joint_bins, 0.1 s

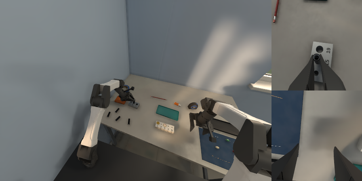R joints 0 26 94 58 90 0, 400 -302 81, 3 -1 -100, 1 100 -1, 75. L joints -4 56 60 64 53 90, 555 201 71, 5 -60 -80, -100 -8 0, 14. Camera 33 24 712, 70 21 -69, 29 -96 0

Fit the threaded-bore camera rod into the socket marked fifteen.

128 128 128 128 128 128 255 127 129 129 127 125 128 12
